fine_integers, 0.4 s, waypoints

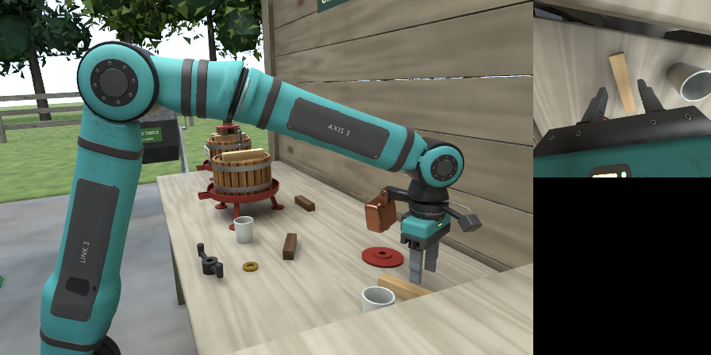R 636 -413 74, 0 1 -100, -100 -3 0, 52. Camera 2 -716 457, 61 75 -26, 77 -64 -5
63568,-41350,7416,-22541,21799,33,5202

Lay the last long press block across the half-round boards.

63555,-41426,2849,-22543,21796,34,5202
